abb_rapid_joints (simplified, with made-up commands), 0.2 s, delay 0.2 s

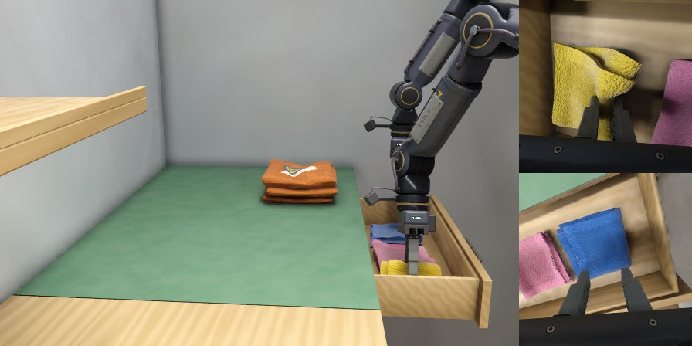R joints 55 45 21 106 -56 32 22, 370 -415 811, 2 7 -100, -25 -97 -7, 37. L joints -52 97 -14 66 -12 47 62, 377 -121 710, 0 31 -95, 1 -95 -31, 13. Torso joints 585. Base. Camera 545 964 1192, 13 -96 -25, -99 -13 -2
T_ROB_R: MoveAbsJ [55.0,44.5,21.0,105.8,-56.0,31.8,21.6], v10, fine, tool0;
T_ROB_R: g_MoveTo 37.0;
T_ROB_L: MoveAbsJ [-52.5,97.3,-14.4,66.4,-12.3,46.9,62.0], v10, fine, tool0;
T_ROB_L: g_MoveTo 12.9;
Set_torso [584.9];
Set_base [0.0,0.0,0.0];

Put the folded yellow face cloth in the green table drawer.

T_ROB_L: MoveAbsJ [-51.1,98.5,-13.1,65.3,-11.7,42.7,61.3], v60, fine, tool0;
T_ROB_L: g_MoveTo 7.3;
Set_base [-0.1,0.1,0.0];
